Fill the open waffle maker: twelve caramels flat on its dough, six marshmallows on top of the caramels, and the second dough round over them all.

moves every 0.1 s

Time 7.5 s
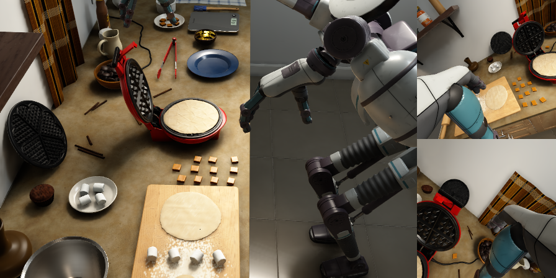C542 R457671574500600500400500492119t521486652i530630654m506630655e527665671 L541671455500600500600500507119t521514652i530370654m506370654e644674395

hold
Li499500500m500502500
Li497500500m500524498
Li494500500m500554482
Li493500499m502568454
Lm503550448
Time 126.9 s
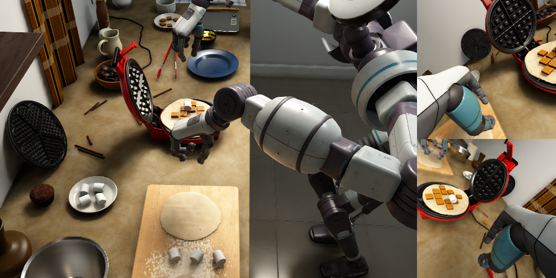C542 R485714595500600500423500437013t521534654i523581655m508554593e552695710 L490720471500600500598500482016t521467653i523417655m509445593e607672399

L504505433500508500500
L505505432500508500500
L505505432499507500500
L504506433499507500500
L504507434499507500500
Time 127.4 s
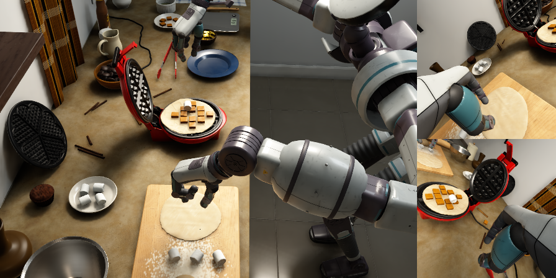C542 R485714595500600500423500437013t521534654i523581655m508554593e552695710 L492722440500600501595501470016t521467653i523417655m509445593e623684394

L504509437500506499500
L504510441500505499500
L503511451499504500500
L503513462499503500500
L502513477
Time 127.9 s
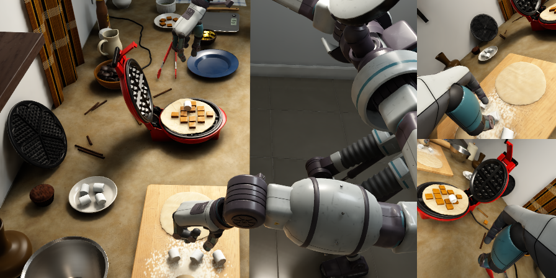C542 R485714595500600500423500437013t521534654i523581655m508554593e552695710 L494728411500600501592500462016t521467653i523417655m509445593e628689393

L501513489499501500500
L500508497
hold
hold
L498501503500509500500e492499500
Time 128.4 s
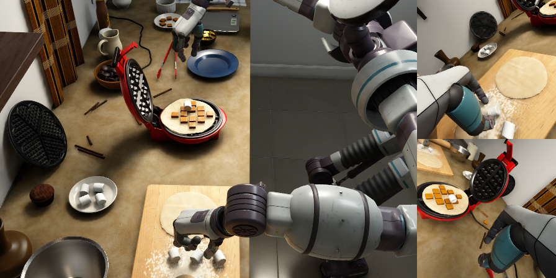C542 R485714595500600500423500437013t521534654i523581655m508554593e552695710 L494731409500600500592500460016t521467653i523417655m509445593e629690393

L496505505500517500500
L497513504500514500500
L498517502
L500516500
L501511500t500498500i500503500
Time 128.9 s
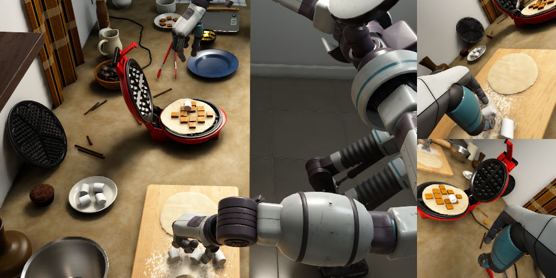C542 R485714595500600500423500437013t521534654i523581655m508554593e552695710 L493737410500600500584500446016t521467653i523417655m509445593e625689393

Lt500495500i501505500
L500503500
Lt500499500
Lt501500500i500502500m500500499
hold
Lt500499500
L500499500i500502499m500500499
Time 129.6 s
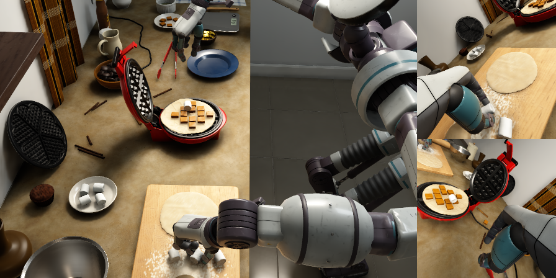C542 R485714595500600500423500437013t521534654i523581655m508554593e552695710 L493738410500600500584500446010t522464653i523422655m509445592e626690393

L500494500
L500489501t500499500
L499482508500499500500
L499478518500498500500
L498479534500496500500
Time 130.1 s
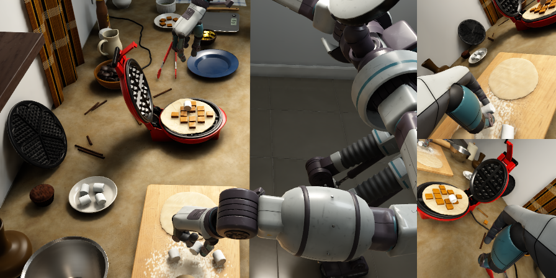C542 R485714595500600500423500437013t521534654i523581655m508554593e552695710 L493733412500600500585501447009t522464653i524423654m509445591e625688393

L497484548500494500500
L496487558500493499500
L496488563500492500500e489492502
L495490565500491500500
L496492565500490500500
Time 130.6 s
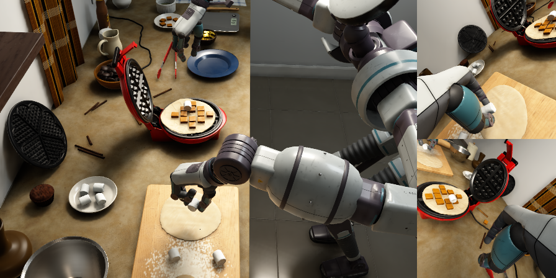C542 R485714595500600500423500437013t521534654i523581655m508554593e552695710 L491725443500600500591500459009t522464653i524423654m509445591e620684394

L496490565501489500500
L496490565501489501500
L496491565500489501500e469475512
L496491566500489500500e464473515
L495491566501489500500
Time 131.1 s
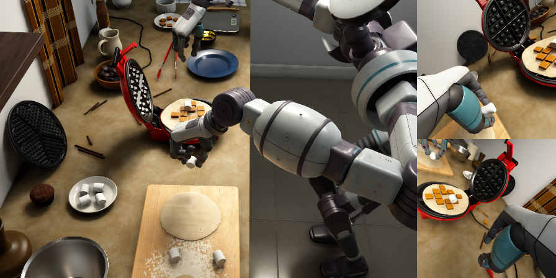C542 R485714595500600501423500437013t521534654i523581655m508554593e552695710 L490721473500600499597500476009t522464653i524423654m509445591e605671400

L495491566501490500500
L496491565501490501500
L497491565501490501500e456467533
L497492563500491500500e456468536
L496495560500493500500e457471539
